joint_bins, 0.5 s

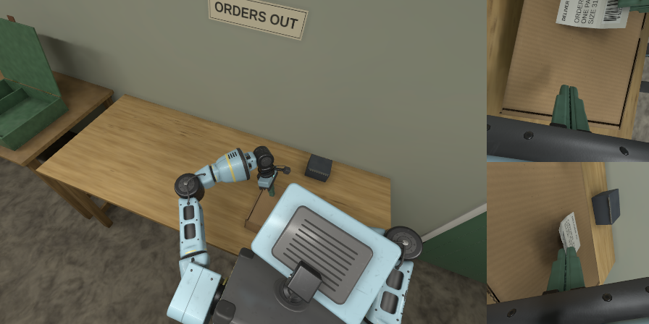R joints 148 9 -104 126 61 -94 33, 469 -10 146, 77 -7 -63, 63 -6 77, 0. L joints 131 38 -84 88 115 -88 -40, 541 138 158, -13 -36 -92, -99 8 11, 0. Torso joints 318. Base. Camera -16 127 1071, 58 17 -79, 35 -94 6

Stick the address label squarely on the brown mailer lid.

122 123 118 130 121 130 138 0 128 128 128 128 128 128 128 12 127 128 128 128
